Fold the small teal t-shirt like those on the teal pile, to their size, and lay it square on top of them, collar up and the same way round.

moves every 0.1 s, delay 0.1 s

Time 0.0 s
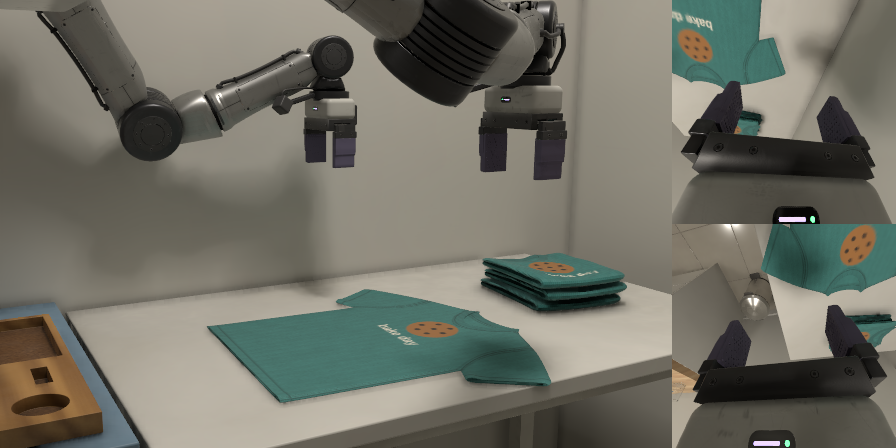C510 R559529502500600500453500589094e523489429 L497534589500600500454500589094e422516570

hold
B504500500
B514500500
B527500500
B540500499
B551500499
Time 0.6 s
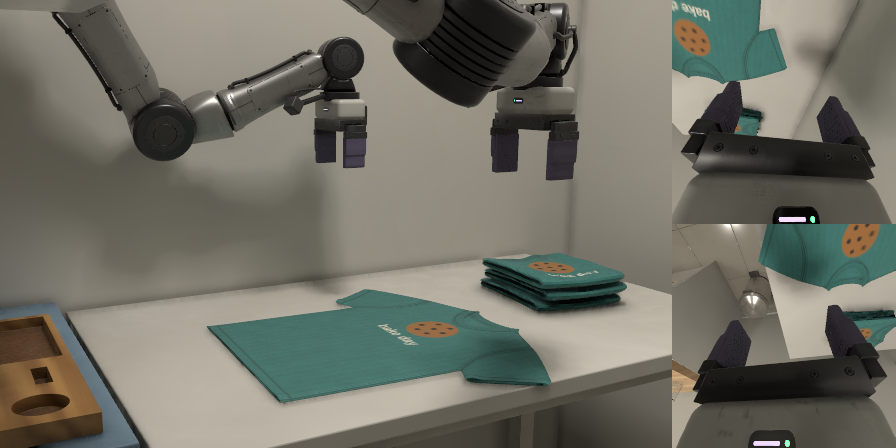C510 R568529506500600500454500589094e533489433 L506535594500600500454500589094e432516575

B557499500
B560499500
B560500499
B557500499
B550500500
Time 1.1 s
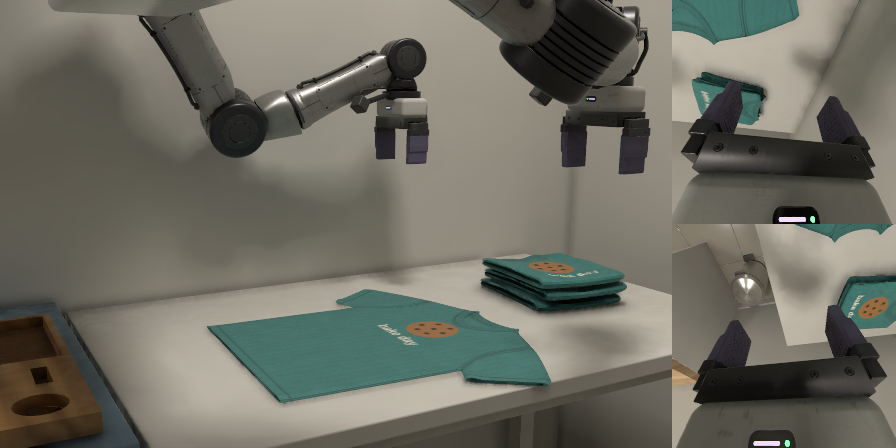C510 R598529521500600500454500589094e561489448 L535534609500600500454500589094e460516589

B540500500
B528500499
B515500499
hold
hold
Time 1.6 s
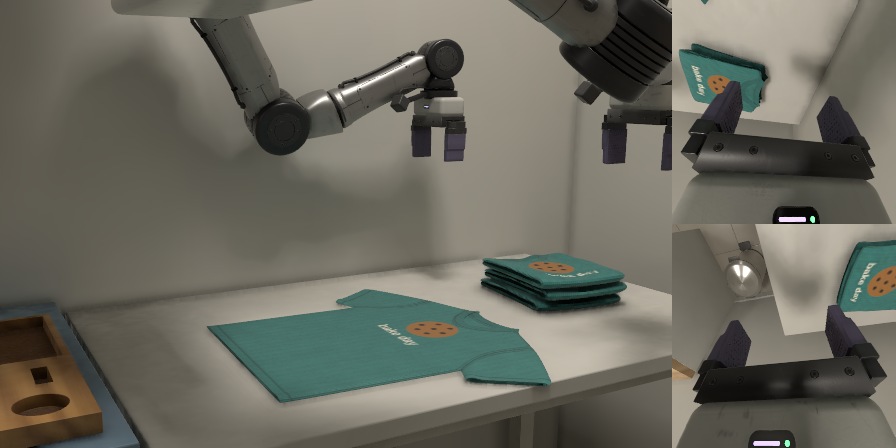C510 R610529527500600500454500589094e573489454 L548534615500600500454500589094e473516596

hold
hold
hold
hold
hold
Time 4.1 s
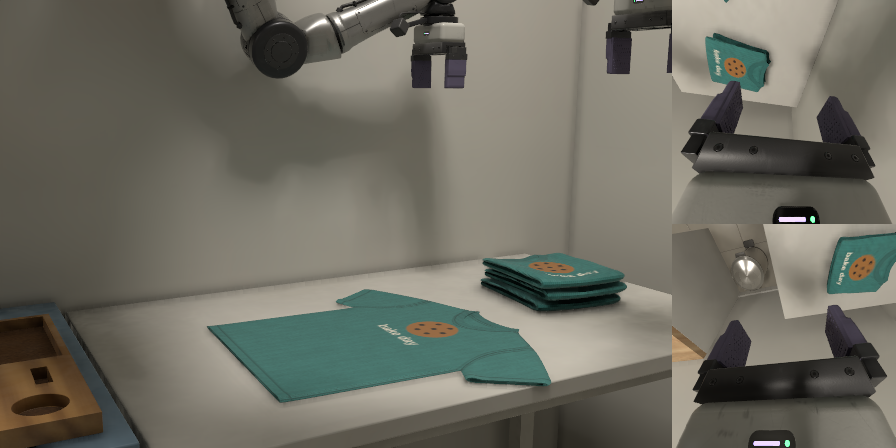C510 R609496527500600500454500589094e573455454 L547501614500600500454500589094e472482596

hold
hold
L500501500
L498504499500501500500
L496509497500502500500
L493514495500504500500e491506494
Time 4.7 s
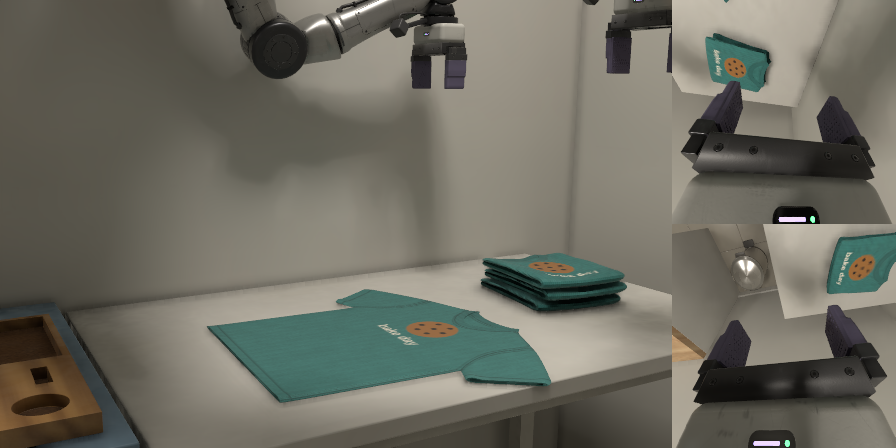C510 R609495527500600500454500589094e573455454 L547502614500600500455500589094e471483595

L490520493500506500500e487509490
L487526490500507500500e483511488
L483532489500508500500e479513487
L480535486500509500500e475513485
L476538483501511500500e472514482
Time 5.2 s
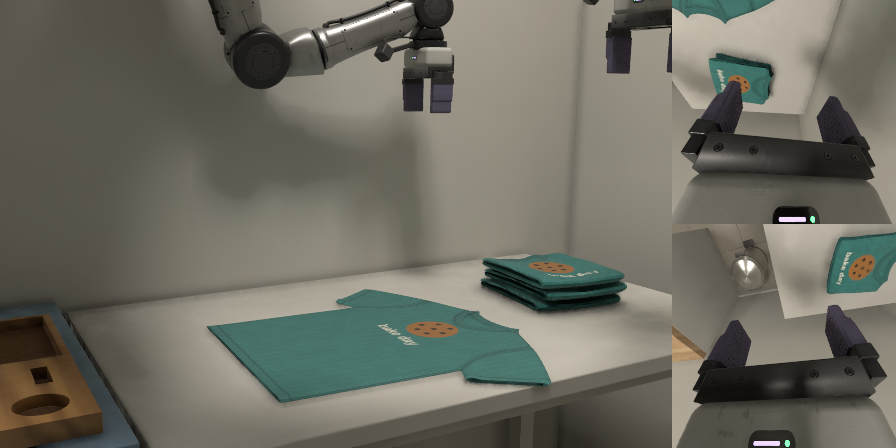C510 R609495527500600500454500589094e573455454 L540516609500600500467500594094e461489589

L472541481501512500500e468513479
L467543479500513501500e464513477
L463544477500515501500e461511476
L459543474500516500500e458509474
L455542471501516500500e455506472
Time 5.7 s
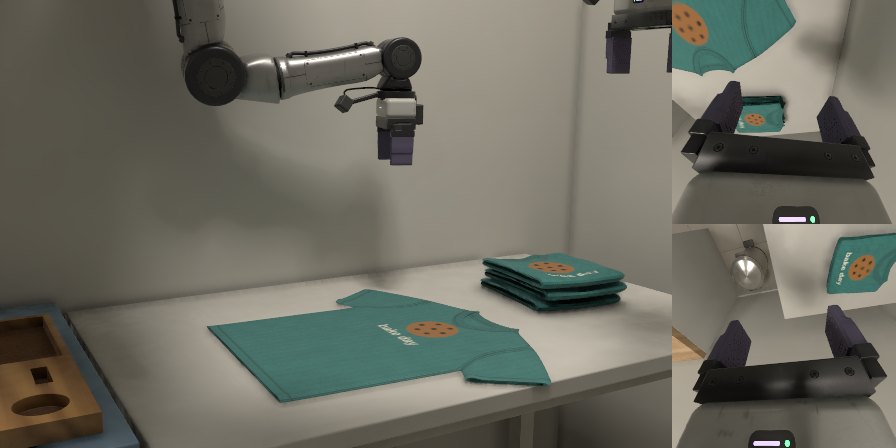C510 R609495527500600500454500589094e573455454 L522539598499600501492499600094e441495576

L451541469501517500500e453502471
L448537467500518501500e452499470
L445533467500519501500e452495470
L443530465500519500500e451491470
L442525464500519500500e451487470
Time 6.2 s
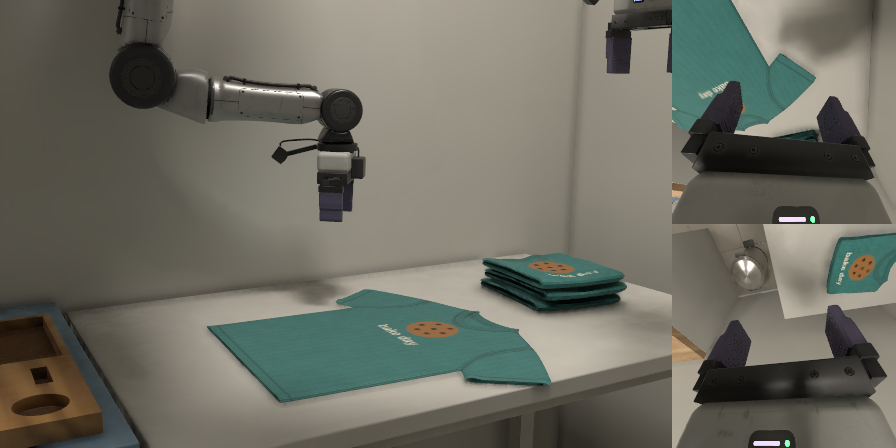C510 R609495527500600500454500589094e573455454 L494560580499600502526498597094e414494560

L441520464500520501500e453483470
L442515464500519501500e455480472
L443511465500519500500e457477473
L444507466500519500500e460474474
L447503467500518500500e463472476
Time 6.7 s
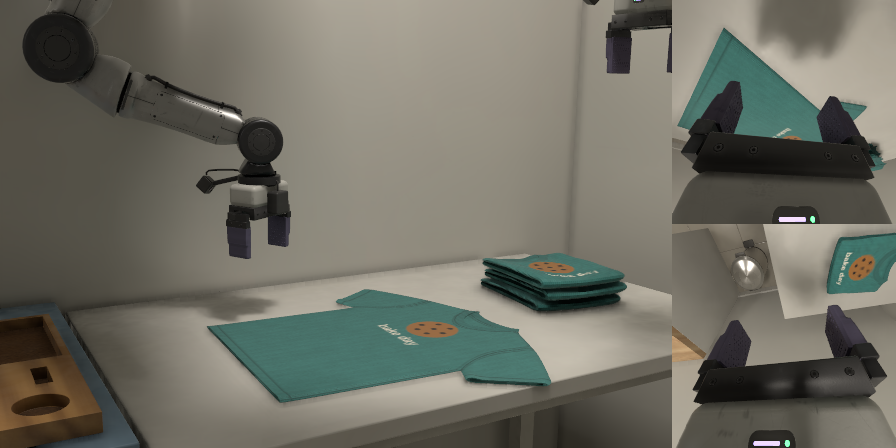C510 R609495527500600500454500589094e573455454 L462569560499600502559498580094e389482544

L451499469499516500500e467472479
L454496471499516501500e470471481
L457494473499515501500e474471482
L462493475499513500500e477473484
L466492479499512500500e480475487
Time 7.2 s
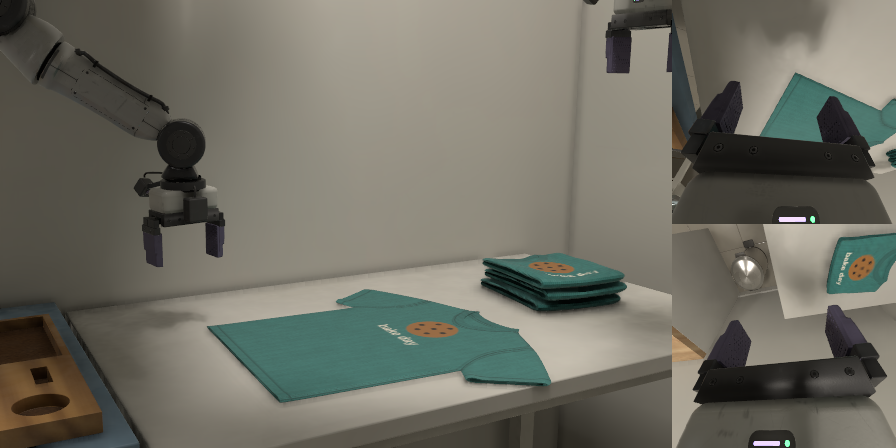C510 R609495527500600500454500589094e573455454 L436567544499600501581500559094e373467534

L471491482499511500500e483477489
L477492485500509500500e487480491
L481494487500507500500e490484493
L485495490499505500500e492487495
L491496494499503500500
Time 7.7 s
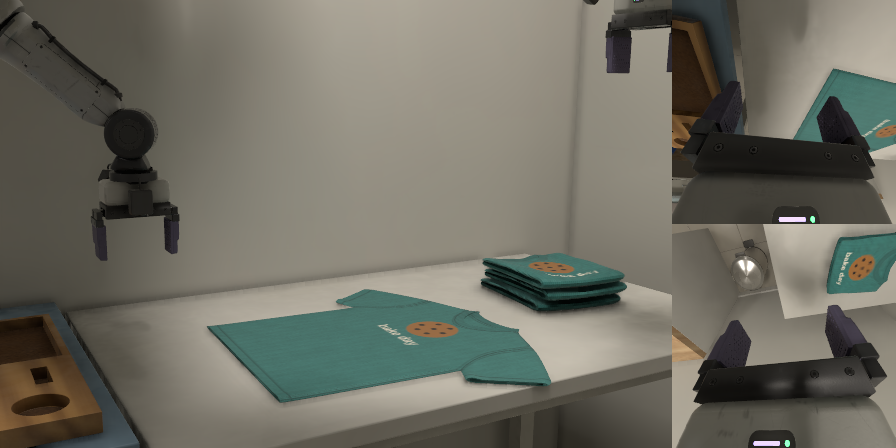C510 R609495527500600500454500589094e573455454 L422563535500600500590500544094e366456529

L496498497500502500500
hold
hold
hold
hold
R499502500
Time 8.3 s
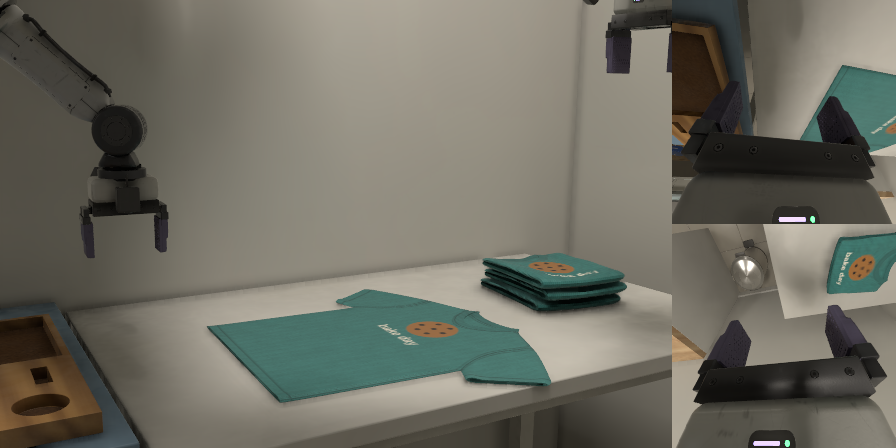C510 R609495527500600500454500589094e573455454 L420562534500600500591500541094e366455529

R497505500500499500500
R494510500501497500500
R492515500501496501500e492511498
R489519499501495501500e489515498
R486522499501494501500e488517497
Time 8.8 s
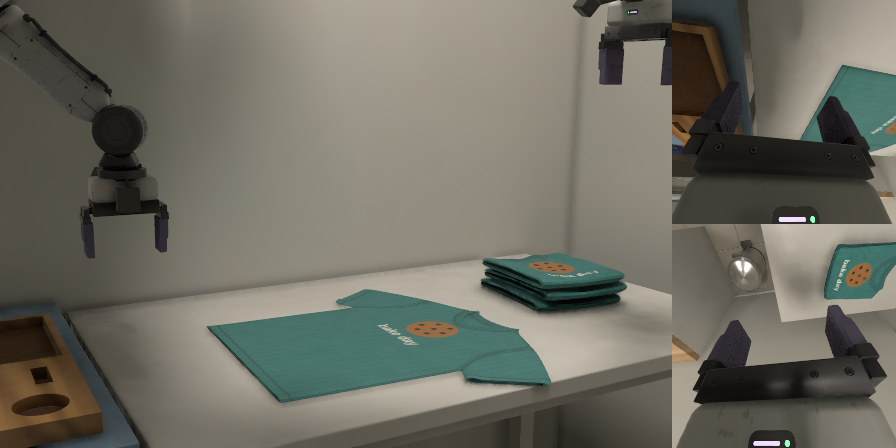C510 R606502527499600501449498586094e570459453 L420562534500600500591500541094e366455529

R484526498502493500500e486518495
R481530498502492500500e483520494
R478532497502492501500e480522494
R475534496503491501500e477524492
R471537495503490501500e474525491
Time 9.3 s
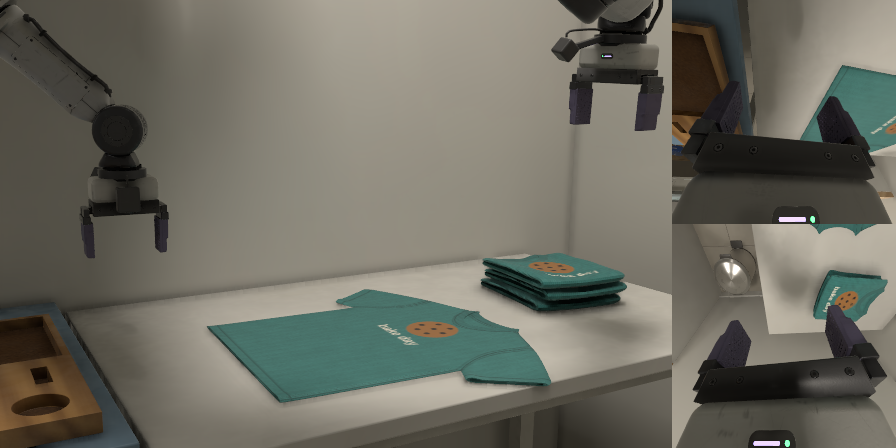C510 R595518525497600505436494577094e560471450 L421562534500600500591500541094e366455529

R468538494503489501500e471526490
R465539493503489500500e467526488
R463539490503489500500e465524486
R459540487504488500500e461524485
R457538486504488500500e458522483
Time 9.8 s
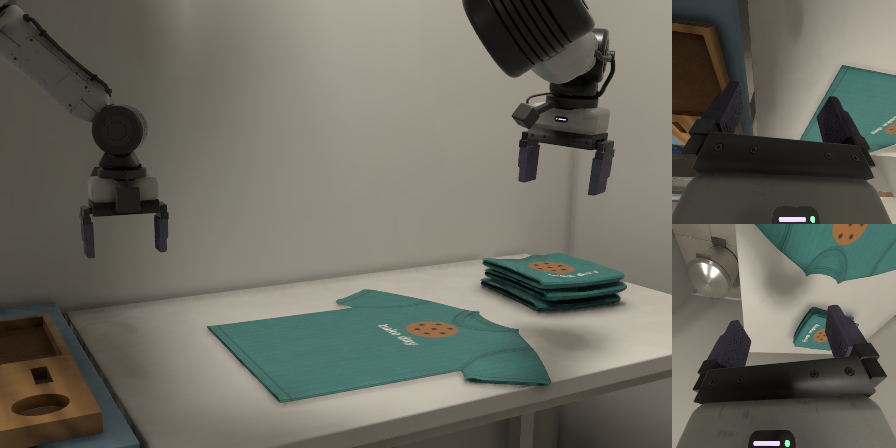C510 R575540521495599511421490561094e541485443 L421562534500600500591500541094e366455529

R454537484503488500500e455520483
R453535482503488499500e453518482
R451533479503488498500e451515480
R450531477503488498500e449511480
R448528476502488498500e447507480
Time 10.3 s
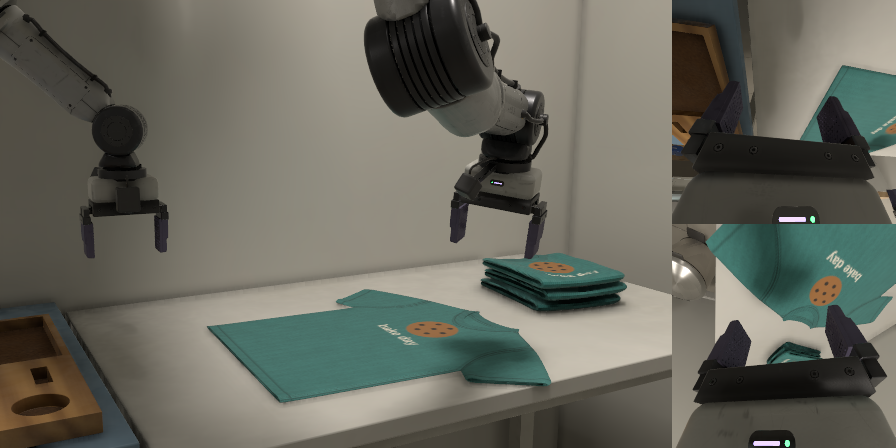C510 R548559510494599515409488540094e515493432 L420562534500600500591500541094e366455529

R448525474502488498500e447503480
R448522472501488498500e447499479
R448518469500488498500e447496479
R448514469500488497500e447492479
R450512467500488497500e448488479
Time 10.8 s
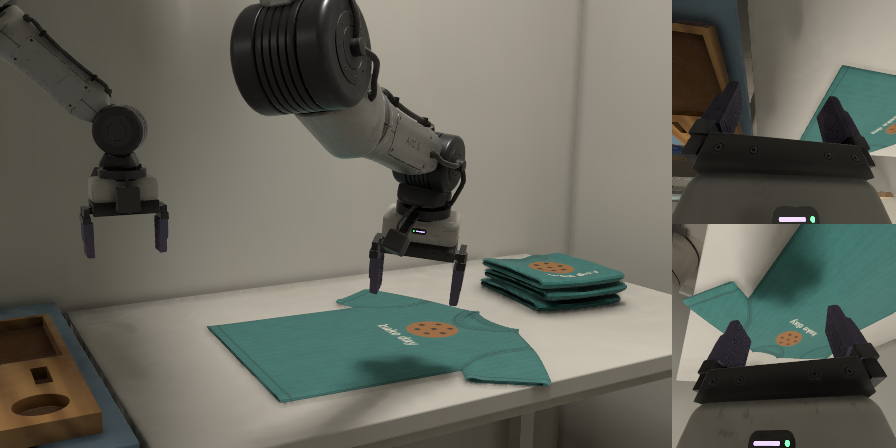C510 R520570494495599516402492518094e486492421 L420562534500600500591500541094e366455529

R451509466499488497500e450484480
R452505466499489497500e452481481
R453502466498489497500e455478483
R456500466497488497500e458476484
R459497467497488498500e461475486
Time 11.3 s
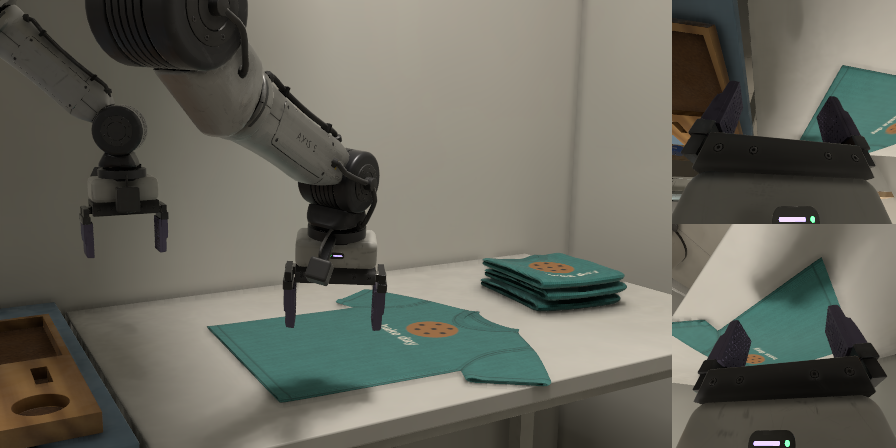C510 R494572475497599512400498496094e460482411 L420562534500600500591500541094e366455529

R462495468497489498500e464474487
R464493470497489498500e467474488
R466492471497489498500e470474489
R470491473497490498500e474474491
R473491475497491499500e477475492
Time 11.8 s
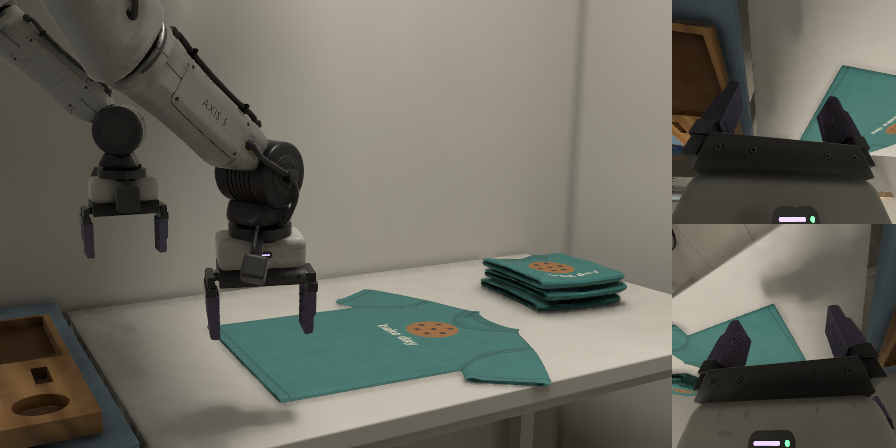C510 R474568459499600506403500475094e443467405 L420562534500600500591500541094e366455529

R476491478497492499500e480478494
R479491481497493499500e483480495
R482491483498493499500e486482496
R486493486498494500500e489485496
R489494488498495500500e491488497
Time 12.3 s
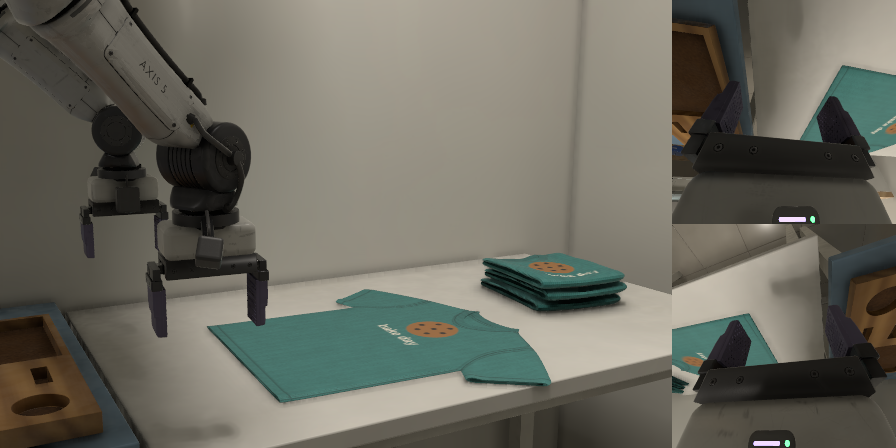C510 R463563449500600501408500462094e434457402 L420562534500600500591500541094e366455529

R492495492499497500500e493490498
R494497495499498500500
hold
hold
R500500500
hold
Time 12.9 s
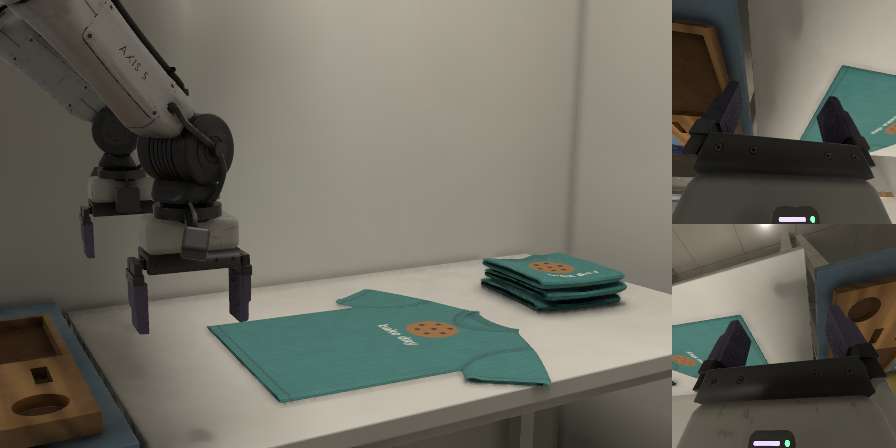C510 R461562446500600500409500458094e432454401 L420562534500600500591500541094e366455529

hold
B503500500
B511500500
B524500499
B538500499
B549500499
B556500499
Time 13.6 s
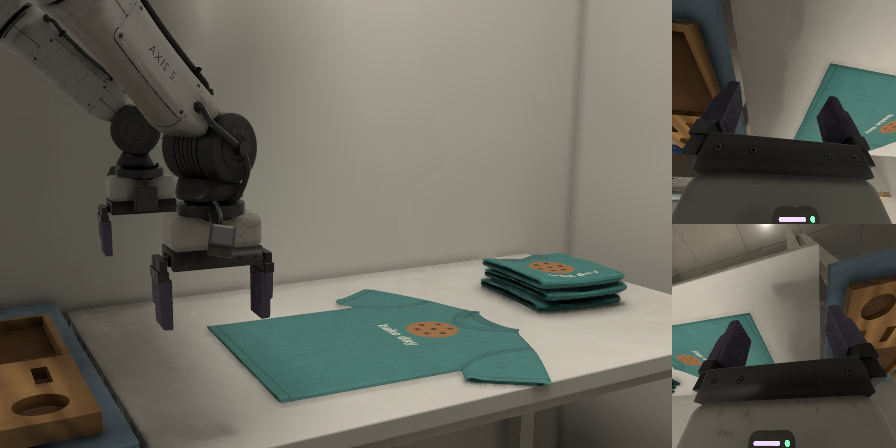C510 R471562452500600500409500459094e446454408 L431562540500600500591500541094e380455536

B560500499
B562500499
R501500500 B561501499
B557501499
B549500499
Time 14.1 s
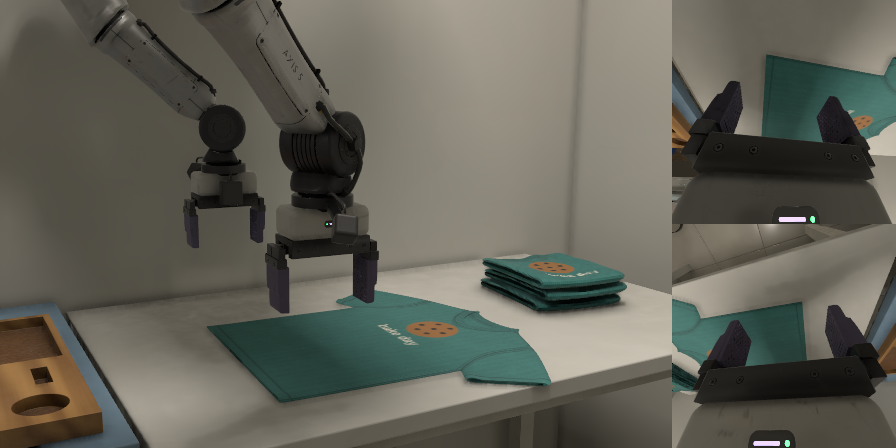C510 R501562468500600500409500459094e475454424 L461562556500600500591500541094e409455552

B540500499
B529500499
B517500499
B506500501
B500500505
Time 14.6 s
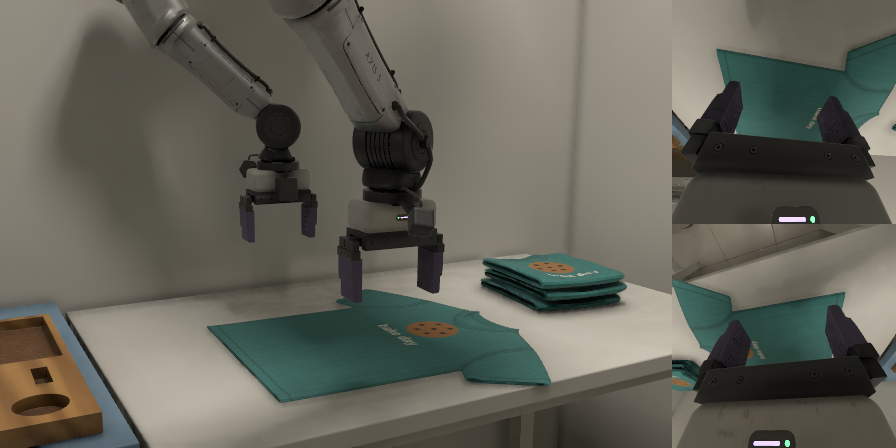C510 R516562475500600500409500459094e487454430 L477562564500600500591500541094e422455559

B498500511
B499500519
B500500526
B501500532
B501500538
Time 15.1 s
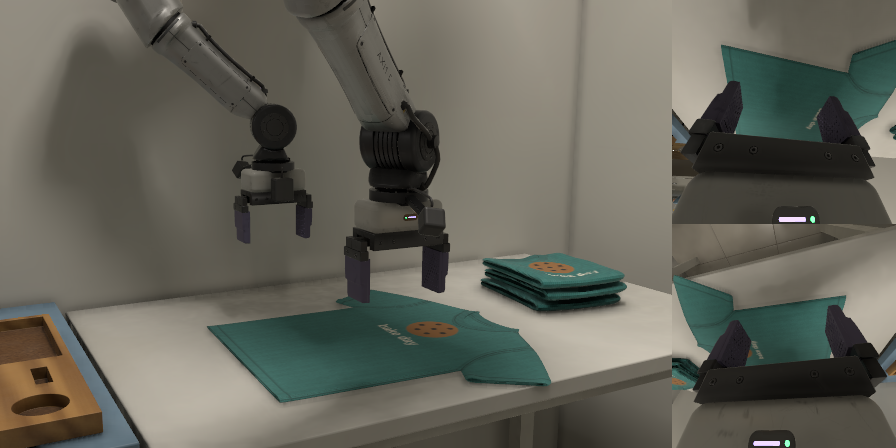C510 R519562475500600500412500453094e494454428 L473562561500600500589500547094e419455551

B501500545
B500500550
B500500555
B500500561
B500500565
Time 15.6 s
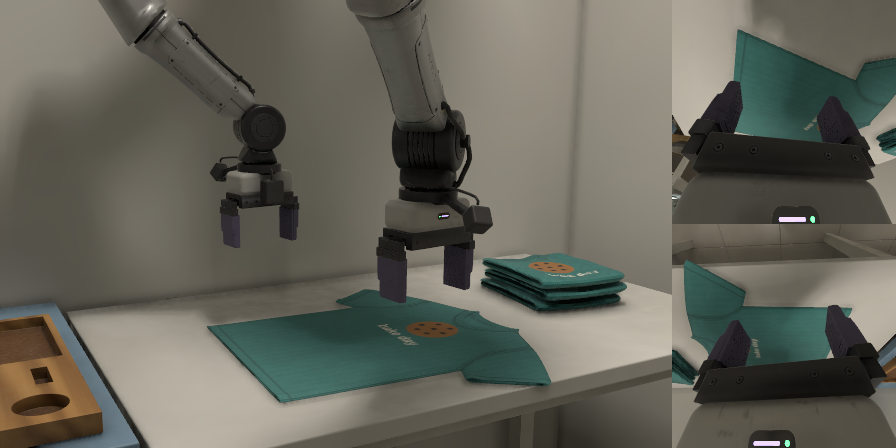C510 R529562477500600500422500437094e514454427 L468562553500600500578500562094e416455532

B500500569
B500500573
B500500576
B500500578
B500500580
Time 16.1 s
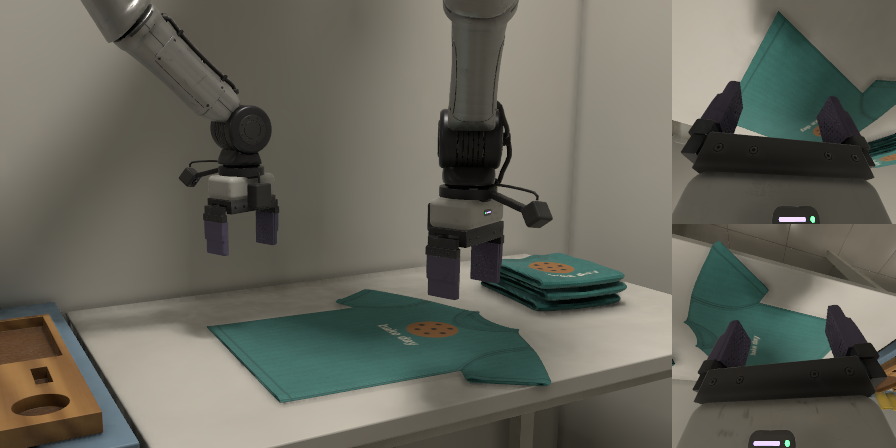C510 R542562483500600500442500419094e542454431 L463562539500600500558500581094e419455505

B500500582
B500500583
B500500584
B500500583
B500500582
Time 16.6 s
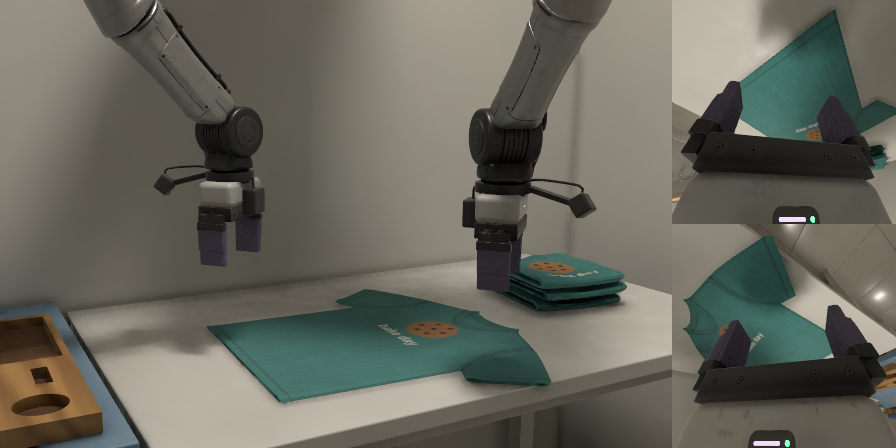C510 R554562494500600500470500404094e571454445 L462562523500600500530500595094e431455476

B500500581
B500500579
B500500576
B500500573
B500500570
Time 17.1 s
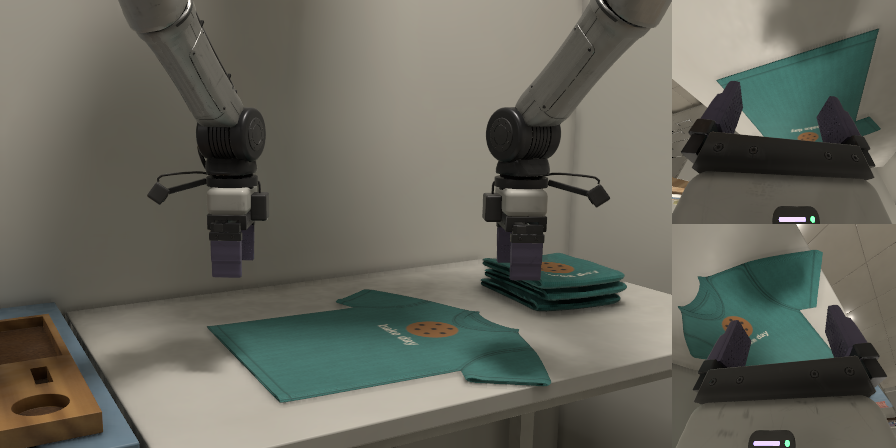C510 R562562508500600500500500400094e593454466 L465562508500600500500500600094e449455454

B500500566
B500500561
B500500556
B500500551
B500500545
